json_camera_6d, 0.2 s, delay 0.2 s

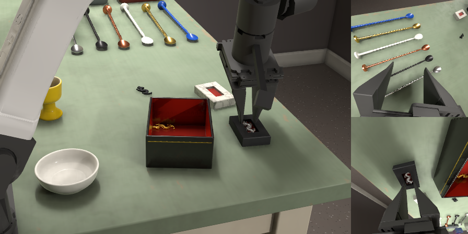R 118 -2 772, -4 71 70, -99 7 -13, 20. L -202 -305 1133, 57 80 21, -27 42 -87, 75. Camera 410, 2 -87 -50
{"right": {"position": [0.118, -0.002, 0.772], "rotation": [0.139, 0.697, -0.704, -0.990, 0.070, -0.126], "gripper": 0.020}, "left": {"position": [-0.202, -0.305, 1.133], "rotation": [0.780, -0.437, -0.448, -0.266, 0.416, -0.869], "gripper": 0.075}}

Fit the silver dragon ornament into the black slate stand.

{"right": {"position": [0.130, -0.039, 0.760], "rotation": [0.183, 0.749, -0.637, -0.977, 0.213, -0.031], "gripper": 0.032}, "left": {"position": [-0.202, -0.305, 1.133], "rotation": [0.780, -0.437, -0.448, -0.266, 0.416, -0.869], "gripper": 0.075}}
